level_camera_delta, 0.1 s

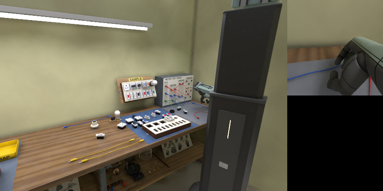R 634 497 1523, 3 91 40, 100 -3 0, 9, tips 23 36 129, 24 76 130, 8 52 90, -13 49 80. Base. Camera 551, 0 26 96, 100 0 0

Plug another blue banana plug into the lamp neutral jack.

R481492544501469500499t500499500i500500500m500500500r500500500
